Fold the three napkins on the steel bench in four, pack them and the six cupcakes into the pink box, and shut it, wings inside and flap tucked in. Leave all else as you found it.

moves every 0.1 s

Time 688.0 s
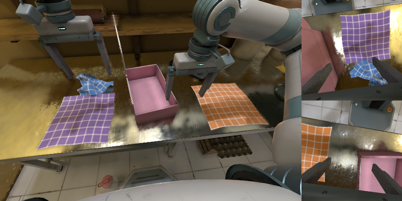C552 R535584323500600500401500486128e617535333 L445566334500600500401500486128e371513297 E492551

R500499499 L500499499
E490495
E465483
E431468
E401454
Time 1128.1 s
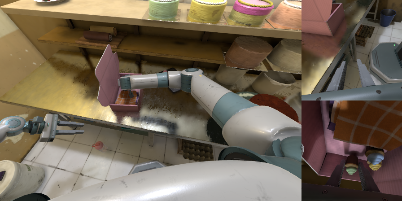C555 R461656409489566575401500486042e551593346 L403658311567570524534500406033e339572220 E488554

R501508499
R500506499
R500504499
R500502499
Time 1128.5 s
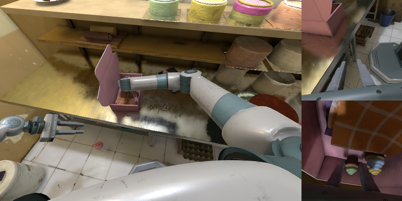C555 R461658409490566575401500486042e550594345 L403657311567570524534500406033e339572220 E488554

hold
hold
hold
R501499499500500500510
hold
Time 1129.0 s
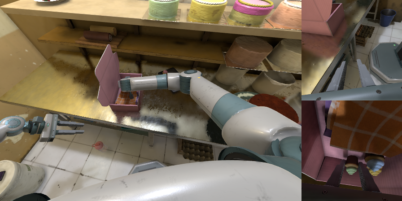C555 R461659409490566575401500486046e550594345 L403657311567570524534500406033e339572220 E488554

hold
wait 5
R501498499
R501495499
R501491499
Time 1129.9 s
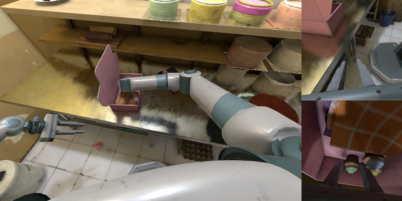C555 R461658408490566574401500486052e550594345 L403657311567570524534500406033e339572220 E488554

R501486498
R502481497
R502477497
R503475497e503487506
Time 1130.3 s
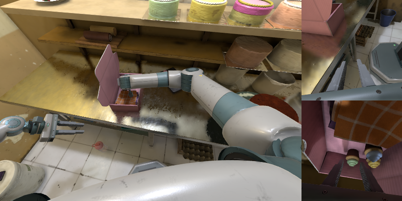C555 R461652408489566575401500486052e551592346 L403657311567570524534500406033e339572220 E488554

R505475497e505486506
R508474496e508486506
R512472496e513486506
R516473495e516486506
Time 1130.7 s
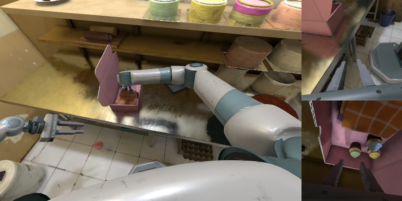C555 R463644407489566574401500486052e554588348 L403658311567570524534500406033e339572220 E488554

R517476496
R514480497
R509488498
hold
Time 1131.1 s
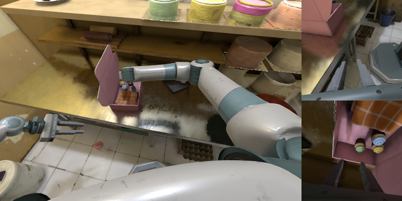C555 R467638406489566574401500486052e559584350 L403657311567570524534500406033e339572220 E488554

R502497499
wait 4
R502499499
hold
hold
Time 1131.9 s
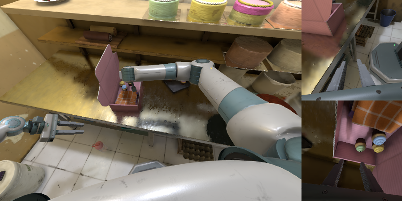C555 R468637406490566574401500486052e559584350 L403657311567570524534500406033e339572220 E488554

R507499500
R512498500499501500500
R519498501499502500500
R522498501499503500500
